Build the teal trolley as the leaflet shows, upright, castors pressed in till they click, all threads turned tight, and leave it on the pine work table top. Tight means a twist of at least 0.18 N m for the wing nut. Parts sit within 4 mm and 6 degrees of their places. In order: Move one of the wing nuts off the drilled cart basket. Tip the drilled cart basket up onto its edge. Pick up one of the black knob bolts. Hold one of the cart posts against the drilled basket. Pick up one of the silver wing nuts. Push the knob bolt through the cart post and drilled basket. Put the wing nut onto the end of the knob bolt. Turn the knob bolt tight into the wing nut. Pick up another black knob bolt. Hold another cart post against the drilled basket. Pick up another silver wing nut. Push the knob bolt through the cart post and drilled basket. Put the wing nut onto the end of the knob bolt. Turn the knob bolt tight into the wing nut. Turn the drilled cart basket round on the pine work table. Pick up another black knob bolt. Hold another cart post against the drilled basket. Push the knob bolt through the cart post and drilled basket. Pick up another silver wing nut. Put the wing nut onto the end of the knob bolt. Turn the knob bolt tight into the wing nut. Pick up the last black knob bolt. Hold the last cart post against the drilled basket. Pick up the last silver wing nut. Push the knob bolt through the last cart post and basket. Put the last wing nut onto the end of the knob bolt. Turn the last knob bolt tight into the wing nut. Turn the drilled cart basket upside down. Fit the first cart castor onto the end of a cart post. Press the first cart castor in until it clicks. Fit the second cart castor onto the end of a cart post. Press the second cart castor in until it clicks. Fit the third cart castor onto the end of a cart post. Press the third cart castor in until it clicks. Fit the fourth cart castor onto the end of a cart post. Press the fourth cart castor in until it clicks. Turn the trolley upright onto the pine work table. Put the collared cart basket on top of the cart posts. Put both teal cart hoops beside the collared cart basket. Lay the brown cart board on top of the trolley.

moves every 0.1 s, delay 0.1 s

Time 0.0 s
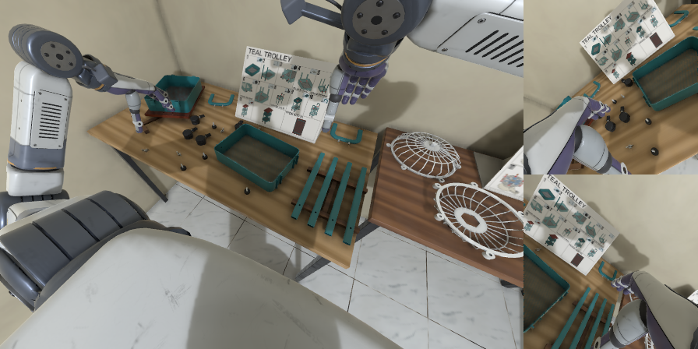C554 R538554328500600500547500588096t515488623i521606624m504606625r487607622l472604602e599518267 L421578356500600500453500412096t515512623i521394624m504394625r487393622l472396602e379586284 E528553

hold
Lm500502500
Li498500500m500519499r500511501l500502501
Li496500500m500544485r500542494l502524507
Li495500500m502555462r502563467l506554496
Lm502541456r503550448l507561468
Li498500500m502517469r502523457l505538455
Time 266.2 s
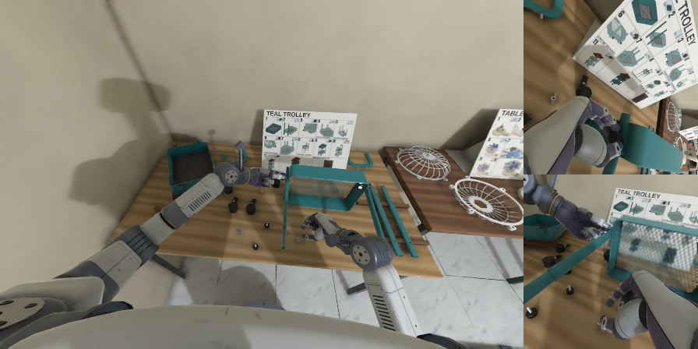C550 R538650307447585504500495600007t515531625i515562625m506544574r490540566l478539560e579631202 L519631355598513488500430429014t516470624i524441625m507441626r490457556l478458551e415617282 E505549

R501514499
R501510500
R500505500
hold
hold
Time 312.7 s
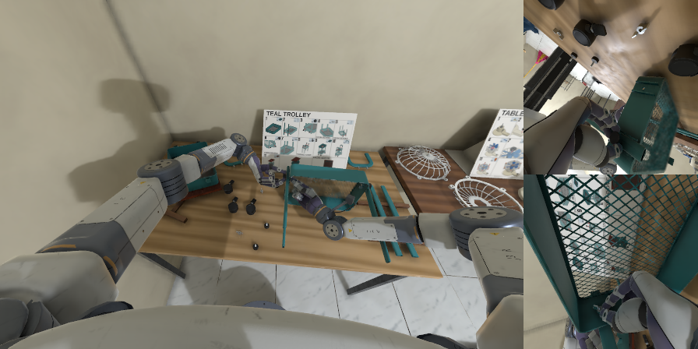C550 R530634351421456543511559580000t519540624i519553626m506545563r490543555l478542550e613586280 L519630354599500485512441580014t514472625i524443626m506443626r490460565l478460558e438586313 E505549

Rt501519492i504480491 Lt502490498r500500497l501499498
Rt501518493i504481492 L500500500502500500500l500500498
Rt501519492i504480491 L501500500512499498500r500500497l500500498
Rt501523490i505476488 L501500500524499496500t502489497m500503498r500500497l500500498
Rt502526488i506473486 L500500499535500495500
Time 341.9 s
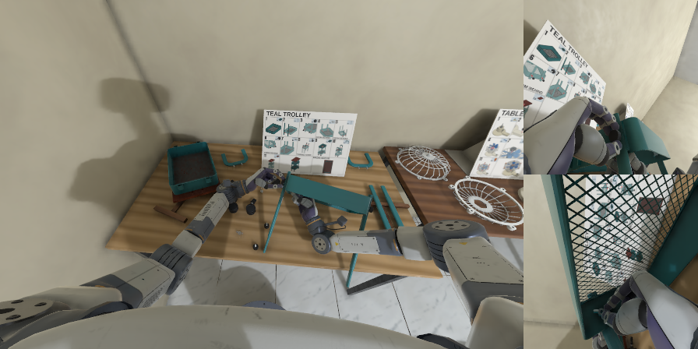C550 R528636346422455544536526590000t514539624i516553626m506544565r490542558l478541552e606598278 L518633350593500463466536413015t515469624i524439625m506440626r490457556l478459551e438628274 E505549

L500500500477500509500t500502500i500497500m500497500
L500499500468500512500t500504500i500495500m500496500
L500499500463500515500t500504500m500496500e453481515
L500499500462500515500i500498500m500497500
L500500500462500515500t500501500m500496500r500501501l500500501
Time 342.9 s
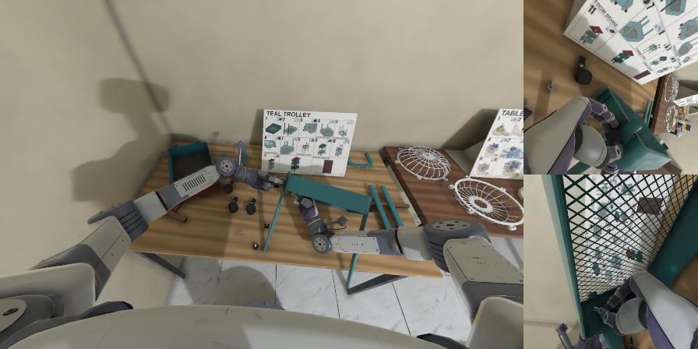C550 R528636346422455544536526590000t516539624i516553626m506544565r490542558l478541552e606597278 L518633350593499464481415451026t515474625i524433625m506433625r490459561l479461556e410604294 E505549

L501500500453500519500r500500502l500500502
L501499500453501518500r500500502l501501502
L501498500460501515500r500500502
L502498499469501511500r500500502e534487515
L502499499483501506500
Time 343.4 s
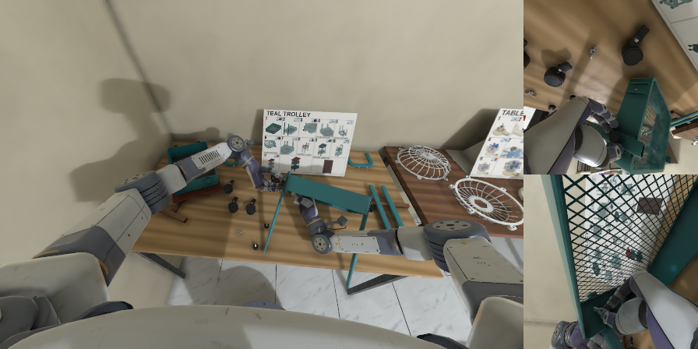C550 R528636346422455544536526590000t516539624i516553626m506544565r490542558l478541552e606597278 L517633350594500465513407533027t515474625i524433625m506433625r490459565l479461559e428591309 E505549

L501499500494501502500
hold
hold
Lt500494500i500505500m500505500
hold
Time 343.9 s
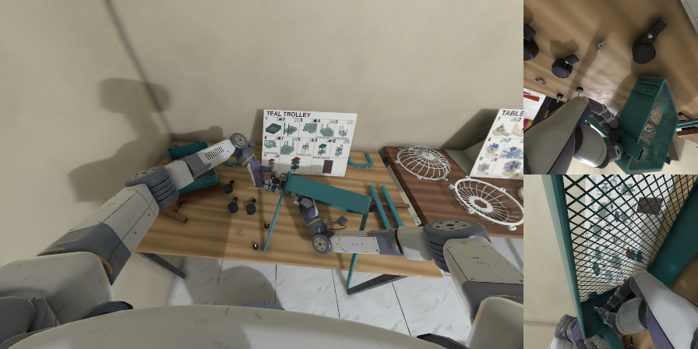C550 R528636346422455544536526590000t516539624i516553626m506544565r490542558l478541552e606598278 L518633351593500464515409538026t515474625i524433625m506433625r490459566l479461559e431590310 E505549

Lt500494500i500505500m500505500
Lt500494500i500505500m500502500
Lt500499500i500505500m500499500
L501500500t500496498i499501499m500502499
Lt501491497i499502498m500505498r500500498l500500499
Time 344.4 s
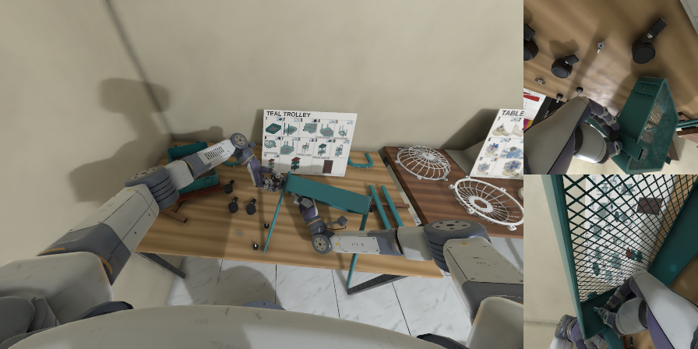C550 R528636346422455544536526590000t516539624i516553626m506544565r490542558l478541552e606598278 L518633351593500464515409538017t515469625i525439626m506436626r490459566l479461559e431590310 E505549

Lt501490497i499503499r500500497l500500497
Li499504499m500504499l501500497
Lr500500497
Lr500500497l501499498
Ll500500498
L500500500502500499500r500500497l500500498
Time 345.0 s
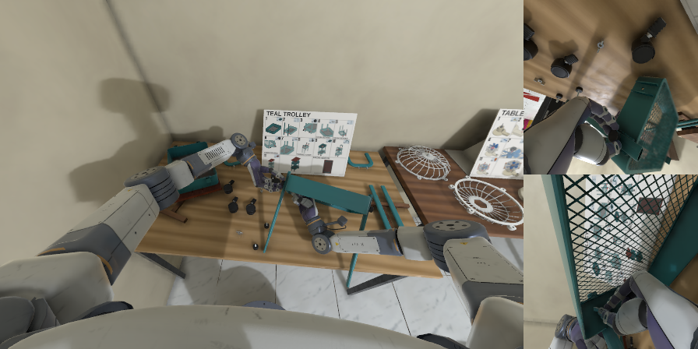C550 R528636346422455544536526590000t516539624i516553626m506544565r490542558l478541552e606598278 L518633351593500464515409538015t515468624i524439625m507437625r491459561l480461555e431590310 E505549

L500500500512500495500l500500498
L500500499524499491500r499500497l500499498
L499500499535499486500
L500500500543500483500t501490498r500499498l500499498
L500500500547500482500t500489497i499505498m500504498e467520473
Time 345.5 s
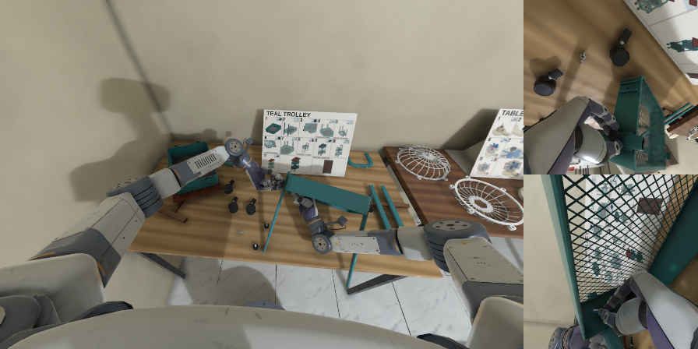C550 R528636346422455544536526590000t515539624i516553626m506544565r490542558l478541552e606597278 L518633350593500464499400499015t516468624i524439625m507438625r490460558l479460552e421594306 E505549

L500500500548499481500t500488496m499505498r500499499l500499499
L500500500547499481500r499499499
L500500500544499482500
L500501500542499484500t499489497r500499499l500499500
L501501500539499485500
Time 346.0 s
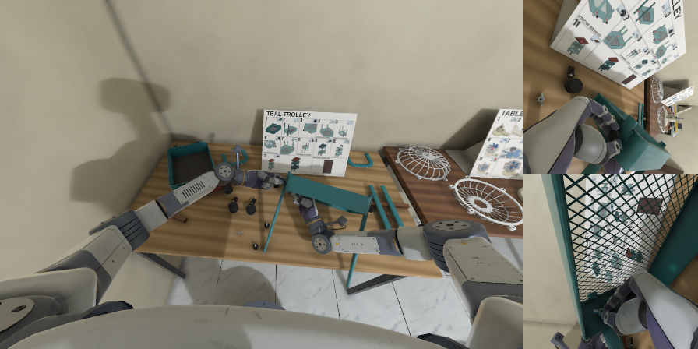C550 R528636346422455544536526590000t515539624i516553626m506544565r490542558l478541552e606598278 L518633350593499463470442425014t516467624i523438625m505438625r490458556l478459551e410609289 E505549

L500501500538499485500
L500501500539500484500
L500502501539500484500
L500502501535499485500
L500501500529499488500
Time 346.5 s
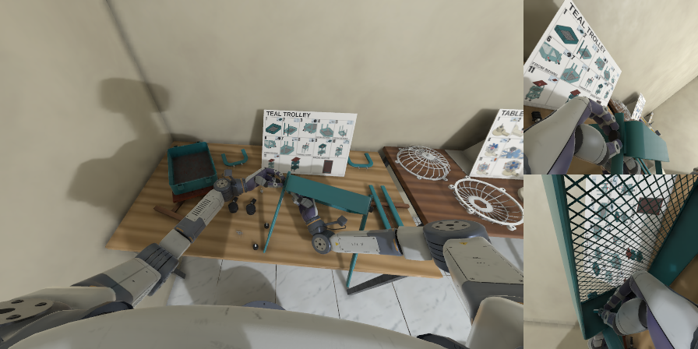C550 R528636346422455544536526590000t515539624i516553626m506544565r490542558l478541552e606598278 L518633350593500463464515408015t516468624i523439625m505438625r490458556l478458551e428627273 E505549

L500500500517499493500t497489497
L501500501506500497500
hold
hold
Lt498491497i500504499m501504498
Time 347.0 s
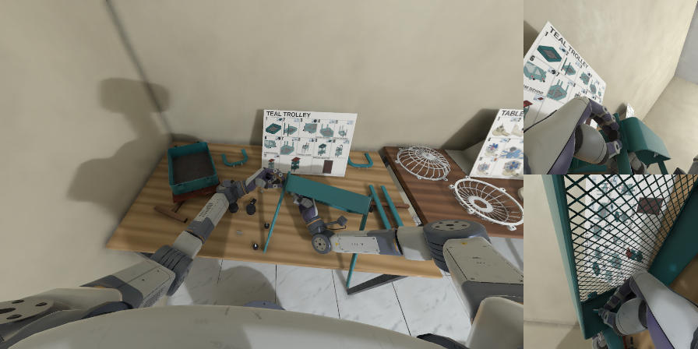C550 R528636346422455544536526590000t515539624i516553626m506544565r490542558l478541552e606598278 L518633350593500464467537413015t515468624i523439625m505438625r490458556l478458551e438628273 E505549

Lt499497500i500501500m500501500
L500500501t500501500i500499500m500499500
Lt500503500i500496500m499497500
Lt500504500i500495500m500495500
Lm500496500
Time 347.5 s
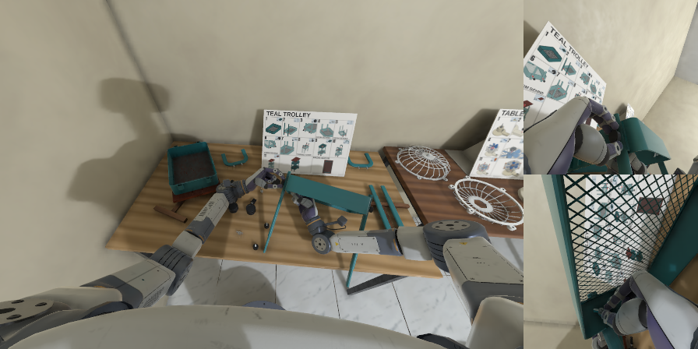C550 R528636346422455544536526590000t515539624i516553626m506544565r490542558l478541552e606598278 L518633351593500464467537413020t516471625i524436625m505436625r490458556l478458551e438628273 E505549

Lt500502500i500499500m500498500
hold
L500500500498500501500r500500503l501502502
L500500500488500505500i500499500m501500500r500501504l500501503
L500500499477500509500r500503504l501502505e471497498
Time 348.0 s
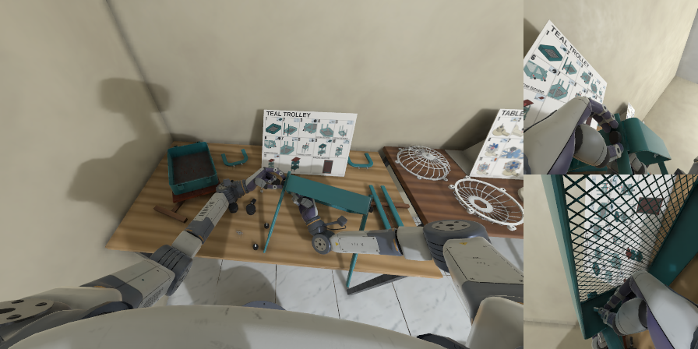C550 R528636346422455544536526590000t516539624i516553626m506544565r490542558l478541552e606598278 L518633351593500464466533412025t516473625i524434625m505433625r490458558l478459552e438628273 E505549

L500500499468500512500r500502505l500501504
L500500500463500514500r500501505l501501504e452479517
L500499500461500515500l500500502
L499500500461500515500t499501500l500500502
L500500500461500515500r500500501
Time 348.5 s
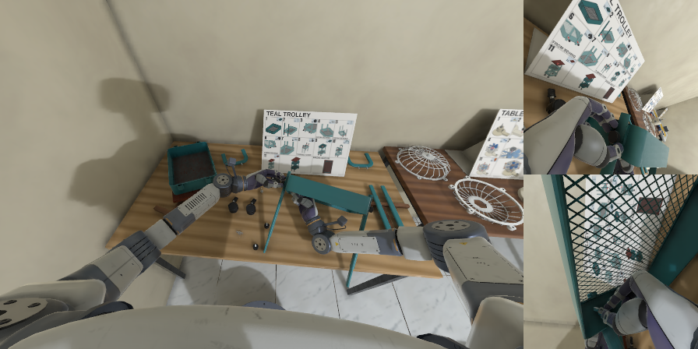C550 R528636346422455544536526590000t516539624i516553626m506544565r490542558l478541552e606598278 L518633350593499464467459415026t515473625i524433625m506433625r490460565l478460558e413616283 E505549

L500500501458500517500r500500501
L499500501455500518500r500500501l501500501
L499500501453500519500
L500500501453501519500
L501499501453501519500
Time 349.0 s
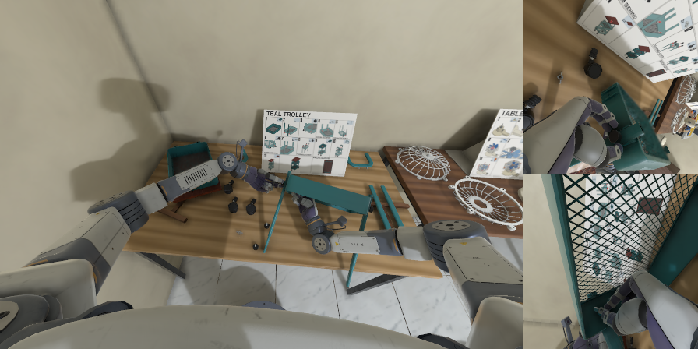C550 R528636346422455544536526590000t516539624i516553626m506544565r490542558l478541552e606598278 L518633350594500465488406468026t515474625i524433625m506433625r490460566l479461559e411600298 E505549

L501499500453501518500e538478527
L501499499460501515500
L502498499469501511500
L502498499482501506500
hold
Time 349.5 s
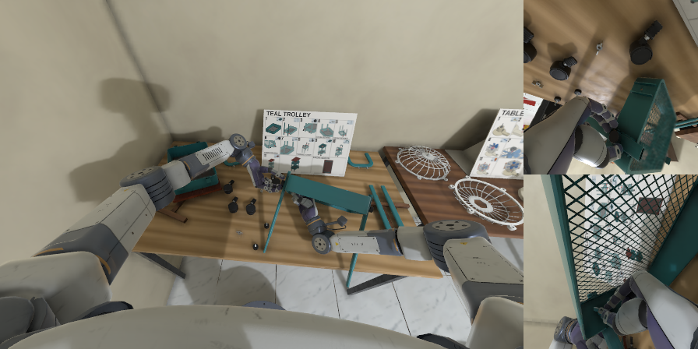C550 R528636346422455544536526590000t516539624i516553626m506544565r490542558l478541552e606598278 L517633351593500464514408538026t515474625i524433625m506433625r490460566l479461559e429590310 E505549

L501499499499500500500
hold
hold
Rt500506498 L500500500t500493500i500504501m500505500
hold
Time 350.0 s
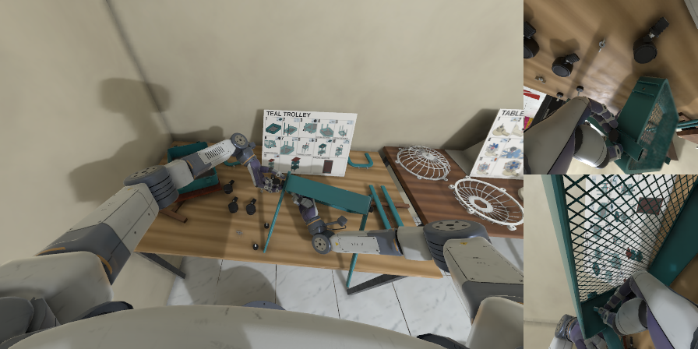C550 R528636346422455544536526590000t516539624i516553626m506544565r490542558l478541552e606598278 L518633350593500464515409540026t515474625i524433625m506433625r490460566l479461559e431589311 E505549

Li500505500m500505500
Lt500499500i500507500m500505500
Lt500498499i500503499m500501499
Lt501493498m500502499
L500500501t501487496i499503498m500503498r500500498l500500498
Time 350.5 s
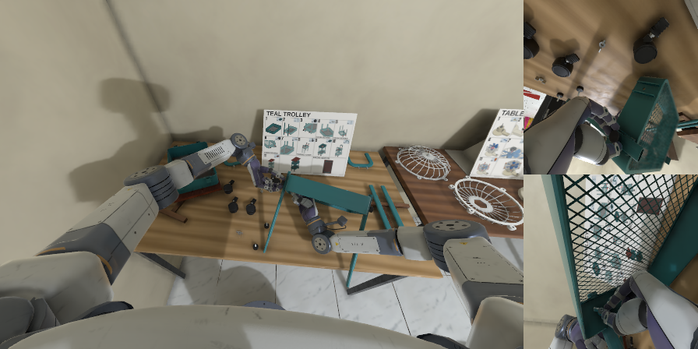C550 R528636346422455544536526590000t515539624i516553626m506544565r490542558l478541552e606598278 L518633350593500464515409540017t515470625i524439626m506438625r490460566l479461559e431590311 E505549

Li499505498m500504498r500500497
Lt501489497m500505498l500500497
Lr500500497
Lr500500497l501500498
Lr500500497l501499498
L500500500502500499500
L500500500512500495500m499505498r500500497l500500498
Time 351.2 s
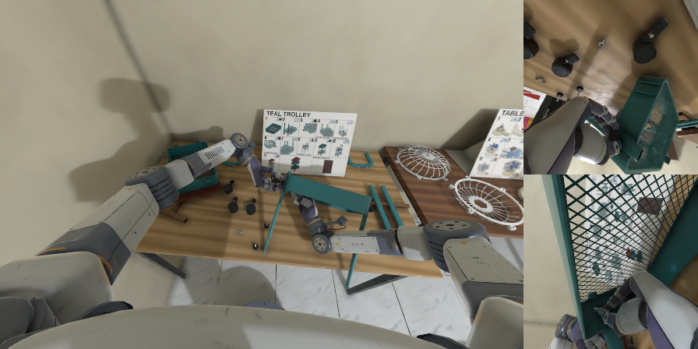C550 R528636346422455544536526590000t515539624i516553626m506544565r490542558l478541552e606598278 L518633351593500464515409540015t515468624i524438625m507437625r490460561l479460555e431590311 E505549

L500500500524500491500
L499501500535500487500r500499498l500500498
L499501500543500483500e461515478
L499501500546500481500t501488497r499499499l500499498
Rt503506498 L499500500547499481500i499506499r499499499
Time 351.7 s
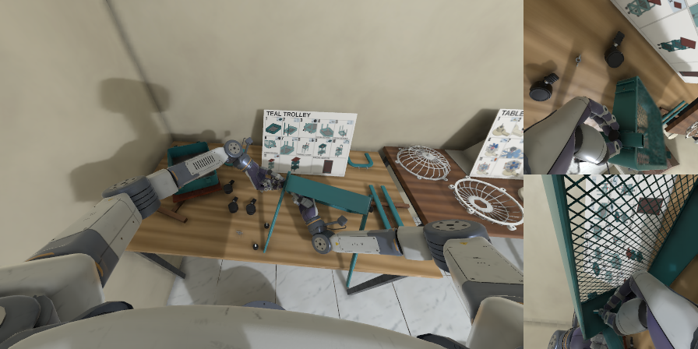C550 R528636346422455544536526590000t514539624i516553626m506544565r490542558l478541552e606598278 L518633351593500464496401490014t516468624i524438625m506439625r491459558l479460552e417594304 E505549

L500500500547499482500
L500500500545499482500t499488496r500499499l500499499
L500500500543499483500
L500500501540499484500
L500501501538499484500i498506498r500498499
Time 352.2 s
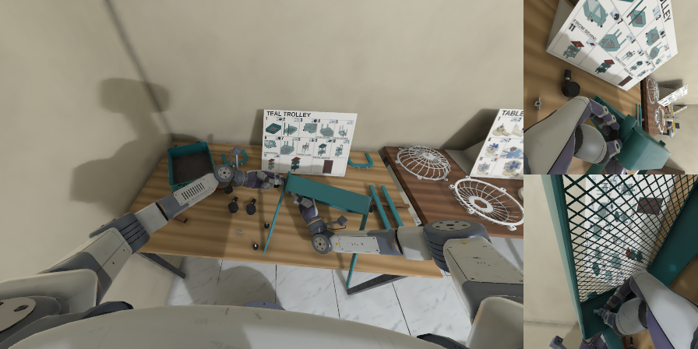C550 R528636346422455544536526590000t514539624i516553626m506544565r490542558l478541552e606597278 L518633350593500463468448421014t516467624i524438626m506438625r490458556l478458551e411612286 E505549

Rt503506498i501491497 L500501501539499484500
Rt503508497i502489496m500500499r499500499 L500501500539499485500
Rt503509497i502488496r499501498l500501499 L500500500535499486500
Rt503510497i502486495m500501498 L500500500529500488500
Rt504512496i503485494 L500500500518500493500t498488497
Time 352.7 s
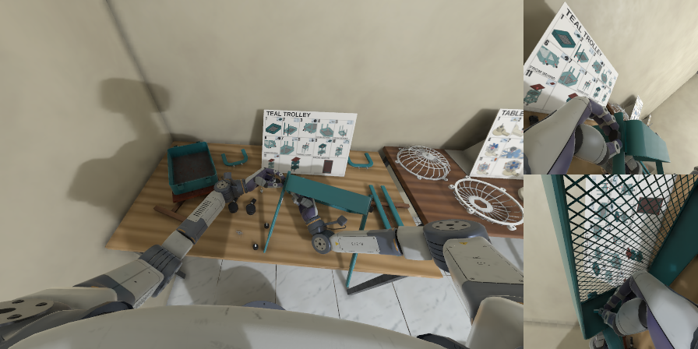C550 R528636346422455544536526590000t514540623i516553626m506544564r490543557l478541552e606598278 L518633350593500464465520409014t516467624i523438626m506438625r490457555l478458550e432628273 E505549

Ri503485494
Rt504513495
Rr500500499
Lt499491498i500504499m500504499
Lt500497499i500501499m500501499
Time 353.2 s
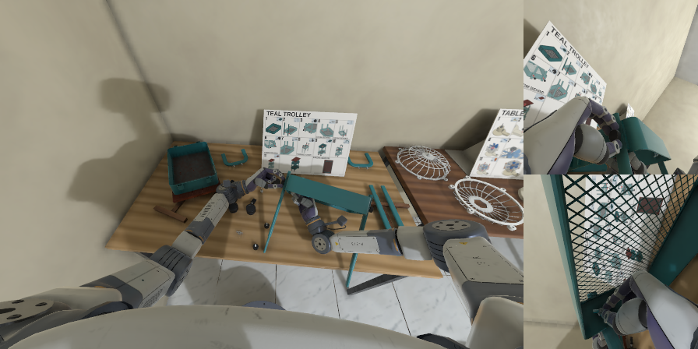C550 R528636346422455544536526590000t515540623i518553626m506545563r489543556l478542551e606598278 L518633350593499464467536413014t515467625i523438626m506438625r490457555l478458550e438628273 E505549

L500499501498501501500t500501500i500499500m500499500
L500499501488501505500t500503500i499497500m500497500
L500499500477500510500t500504500i499495500m500495500e471496499
L500500499469500513500t500505499i500495500r500502504l500502504e457488506
Rt503510497i500487495 L500499499465500514500l500501503
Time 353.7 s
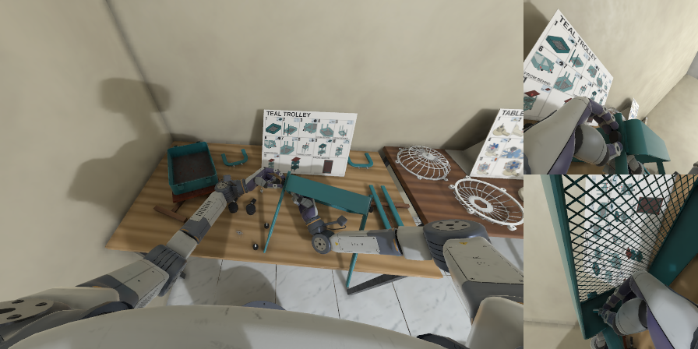C550 R528636346422455544536526590000t515540623i518552626m506545563r490543556l478542551e606598278 L518633351593500463464517408022t515472625i523435625m506435625r490457555l478458550e431628273 E505549

Rt503505498i499491497 L500500500462500515500t500501500m501499500r500502507l501502506
Rt503504499i500493498m500500501r500500501 L501500500461500515500r500501504l501501503
Rm500499501l501500501 L500500500461500515500t500499500l500500502e472458538
Rt502506498i501494498m500499502r500499501l501499501 L499500500459500516500r500500502l500500502
L499500501456500518500l501501503
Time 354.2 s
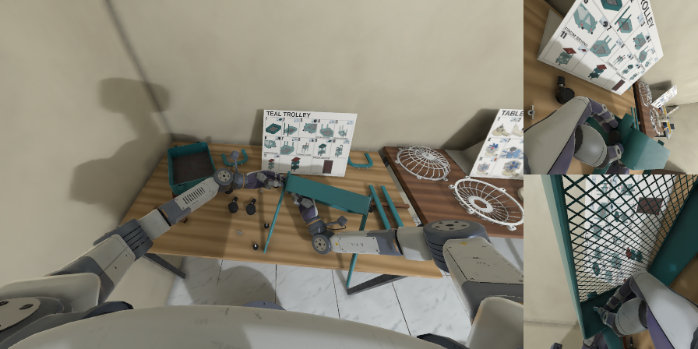C550 R528636346422455544536526590000t516538624i517552626m506545563r490543557l478542551e606598278 L518633350593499463469446422027t515474625i523432625m507432625r490459562l479460556e411611287 E505549

L500500501453500519500r500500502l501501503
L500500501452500519500r500500502
L500500500452501519500
Rt501509498i500497499r500500501 L501499500453501519500e539477527
L502498499460501516500
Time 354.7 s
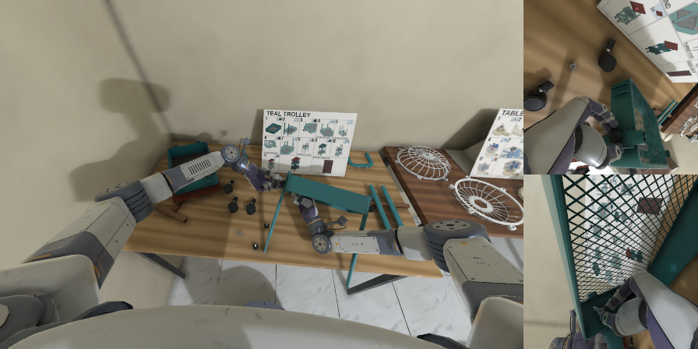C550 R528636346422455544536526590000t516537624i517551625m506544565r490542557l478541552e606597278 L517634351594500465501400502027t515474624i524432625m507432625r490459566l479461560e421591307 E505549

L502498499468501512500
L502499499481501507500
L502498500493501502500
L501499499
L500500499
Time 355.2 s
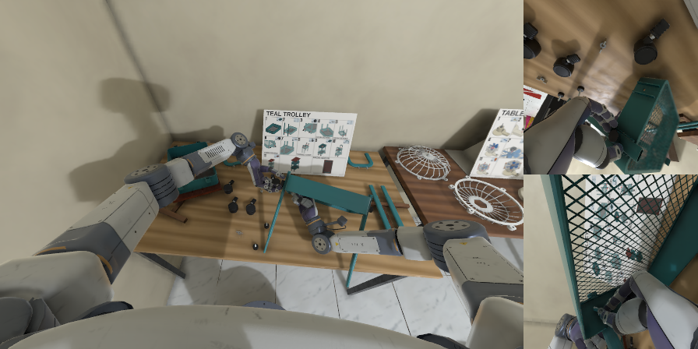C550 R528636346422455544536526590000t516538625i517551626m506544565r490542558l478541552e606598278 L517633351593501464516410541027t515474624i524432625m507432625r490459566l479461560e431589311 E505549

hold
hold
Lt500495500i500505500m500505500
hold
Li500505500m500505500
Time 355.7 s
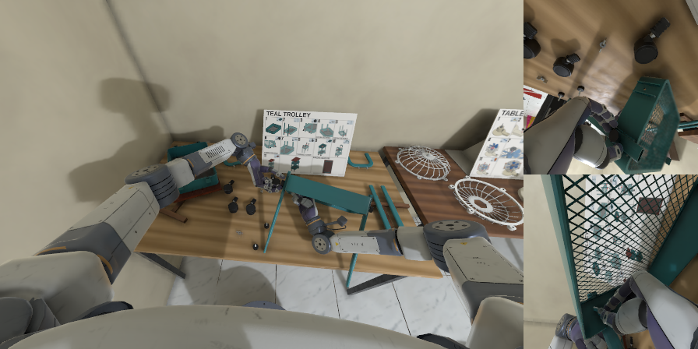C550 R528636346422455544536526590000t516538625i517551626m506544565r490542558l478541552e606598278 L518633351593500464516410541025t515473624i524433625m507433625r490459566l479461560e432589311 E505549

Lt500496500i500505500m500505500
Lt500501500i500506500m500501500
Lt500497499i500502499m500501499
L501500500t500492497i499502498m499503498r500500499l500499498
Lt501490497r500500497l500500497
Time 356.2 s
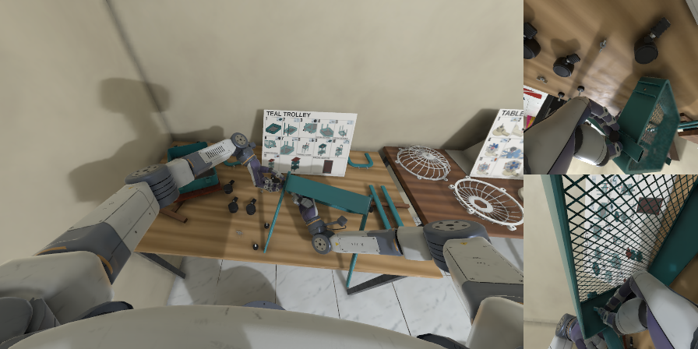C550 R528636346422455544536526590000t516538625i517552626m506544565r490542558l478541552e606598278 L518633350593500464516410541017t515470624i524439626m507438625r490459566l479461560e432589311 E505549

L500500500t501492498i499503499
Lm500504499r500500497l501500497
Li500504499r500500497
Ll501499498
Rt501507497i501495498 L500500500505500498500r500500497l500500498
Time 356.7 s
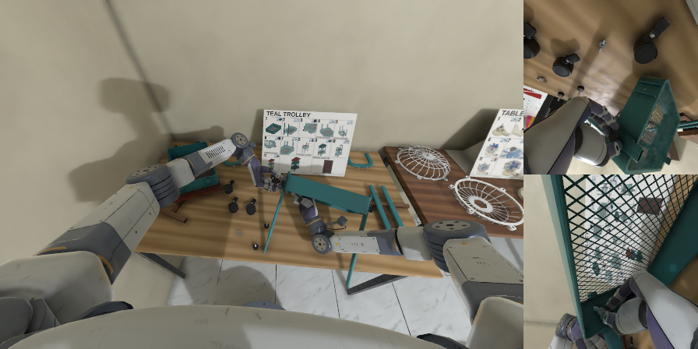C550 R528636346422455544536526590000t516538625i517552626m506544565r490542558l478541552e606598278 L518633351593500464516410541016t515468624i524438625m506438625r490459561l479461555e432589311 E505549

L500500500516500493500i499504499l500500498
L500500500529500489500t500492498r500499497l500500498
L499500500539500485500l500499498e459511482
L499500500546499482500r499499498
Rt502510497i501495498r500500499 L500500500548499480500t500491497i499505498m500504498r499499498l500499499
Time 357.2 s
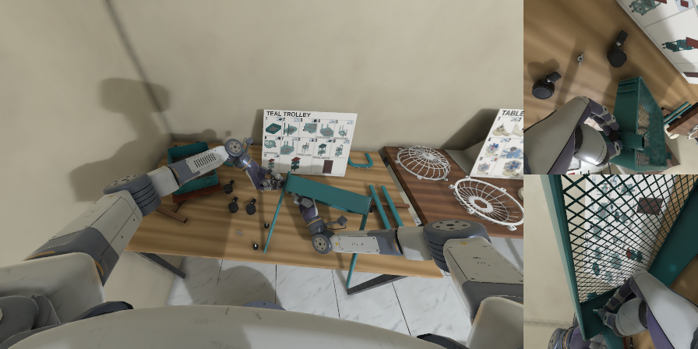C550 R528636346422455544536526590000t515538624i517551625m506544565r490542558l478541552e606597278 L518633351593500464494401484015t516469624i523438625m506439625r490458557l479460552e415594304 E505549

Rt502511497i501493498m500500499 L500500500547500481500t499490497l500499499e477527469
Rt502512496i501492497r500501498l500501499 L500500500546500482500m500504498r500499499
Rm500501498 L500500500544499482500
Rt502506498i501494498 L500500500541499483500l500499500
Rm500500501 L500500500539499484500
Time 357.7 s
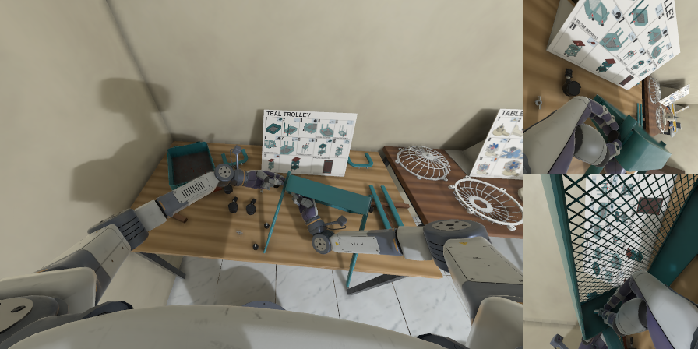C550 R528636346422455544536526590000t514540623i516553626m506545563r490543557l478542551e606598278 L518633350593500463469446422015t516468624i523438625m506439625r490458556l478459551e410608290 E505549

Rt503505499r500500501l501500501 L500501501539499484500
Rr500499501 L500501501540499484500
Ri501491497 L500501500538499485500
Rt503507498i501489497 L500501500533500486500
Rt503508497i502488496m500500499r500501499 L500500500525500490500
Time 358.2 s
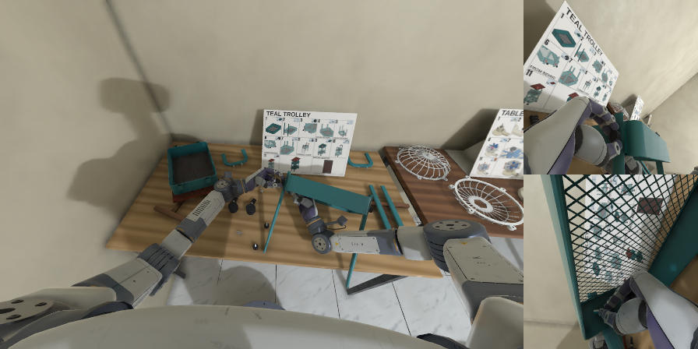C550 R528636346422455544536526590000t514540624i516554626m506545565r490542558l479542552e606598278 L518633350593500463465525410015t516468624i523438625m506439625r490457556l478458551e433628273 E505549

Rt503505498i501492497 L500499500512500495500
Rt503507497i501492497
Rt503509497i501492497l500500499
Rt503512496i501491497 L500499501501500500500t497490497i500505499
Rt504513495i502490496m500500499r500500499
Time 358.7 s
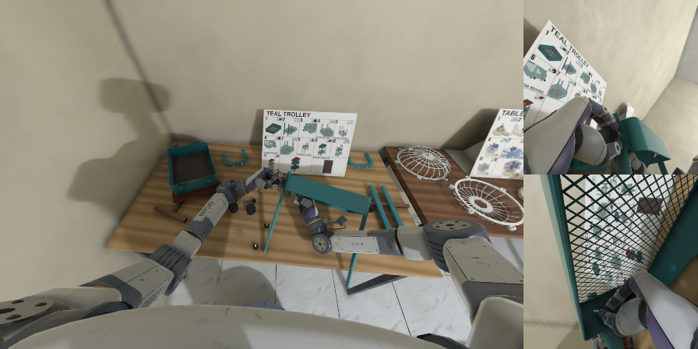C550 R528636346422455544536526590000t515538624i517551625m506545564r490543557l478542551e606598278 L518633350593499464466536413015t516468624i523439625m506439625r490457556l478458551e437628273 E505549

Rt504514495i502488495
Rt504514495i503487495 Lt499494498i499502499m500502499
Ri503486494 Lt500499500i499500500m500501500
Lt501502500i500497500m500498500
Rt503510497i500486495 Lt501503500i500496500m500496500
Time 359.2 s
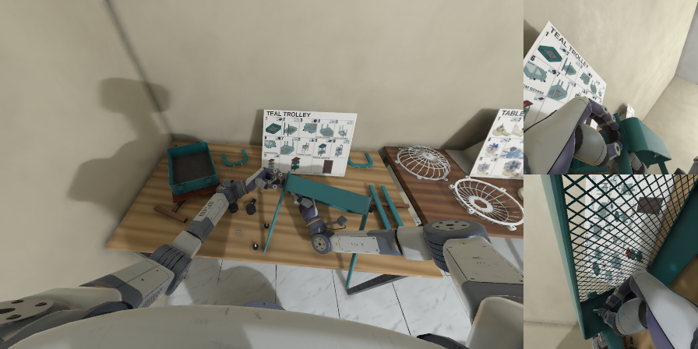C550 R528636346422455544536526590000t516540623i519552626m506545563r490543556l478542551e606598278 L518633351593499464467537413017t516470624i523439625m506438625r490457556l478458551e437628273 E505549

Rt503512496i500485494
Rt503510497i500487495
Rt503507497i500493497
Rt502506498i499494498m500500501
Rt502506498i500494498r500500501l500500501 L500500499494500502500
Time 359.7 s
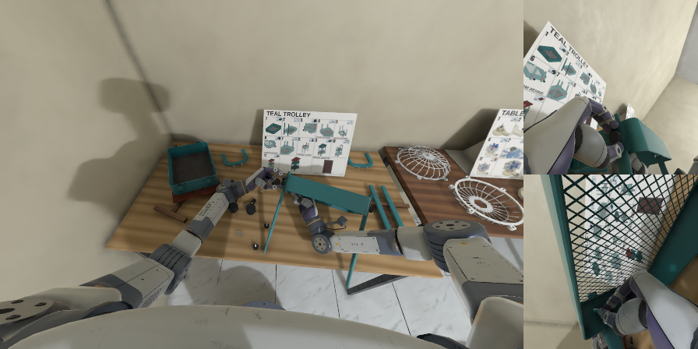C550 R528636346422455544536526590000t516539624i516553626m506545563r490543556l478542551e606598278 L518633351593500464466537413023t517473624i524435625m506435625r490457556l478458551e437628274 E505549

Rm500500502 L500500500483500507500
Rr500499501 L500500500473500511500m500499500e464493502
L500500500466500513500t499500500i500499500r500502503l500501501
L500500500463501515500m500499500l500500502
L500499500461501515500m500499500r500501506l501502505e457464532
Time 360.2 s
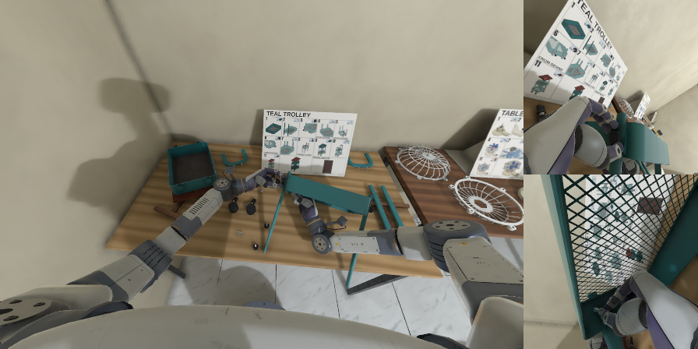C550 R528636346422455544536526590000t516539624i516552626m506545565r490542557l478542552e606598278 L518633350593500463464491407024t516473624i524434625m506434625r490459557l478458551e424625275 E505549

L500499500461500515500t499501500i500499500r500501504l500501503
L499500500459499516500l501502505
L499501500457500517500r500500502
L499501501455500519500r500500502l501501503
L500500501453500520500r500500502l500500502
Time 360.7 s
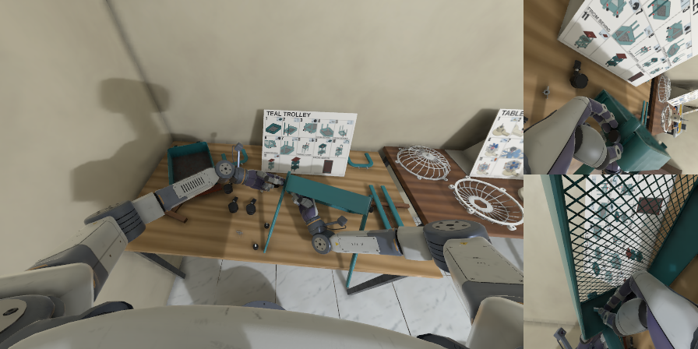C550 R528636346422455544536526590000t516539624i516552626m506545565r490542557l478542552e606598278 L518633350593499464477421444026t515474624i524433625m506433625r490460563l479461558e409604293 E505549

L501499500451501519500r500500502
L501499500451501519500r500500502e537476529
L502499500455501518500
L502498500462501515500
L502498499472501510500
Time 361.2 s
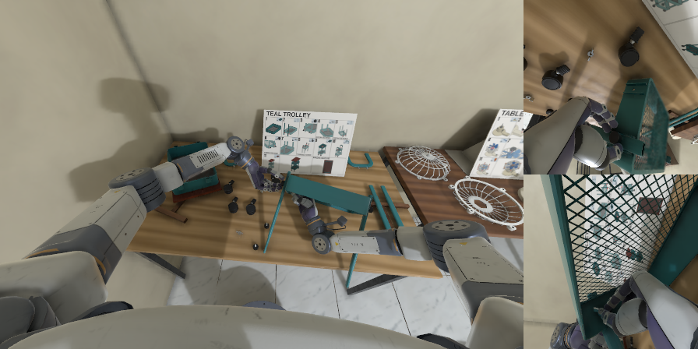C550 R528636346422455544536526590000t516539624i516552626m506545565r490542557l478542552e606598278 L517634351593501464511404525026t515474624i524433625m506433625r490460566l478461559e423590309 E505549

L502498499486501504500
hold
hold
L500500499500500500500
hold
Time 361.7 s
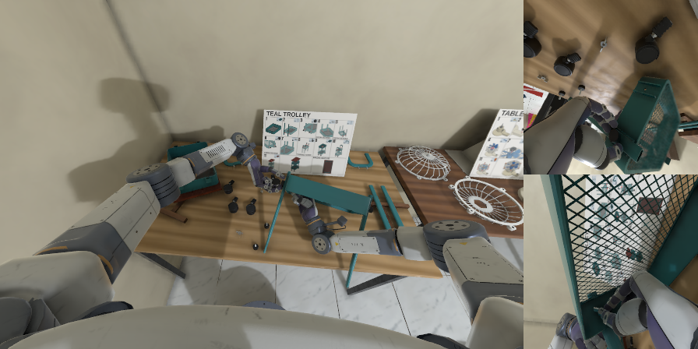C550 R528636346422455544536526590000t516539624i516552626m506545565r490542557l478542552e606598278 L518633351593500464517411542026t515474624i524433625m506433625r490460566l478461559e432588312 E505549

hold
Lt500496500i500503500m500504500
hold
Lt500496500m500504500
Lt500497500i500503500m500505500
Lt500497500
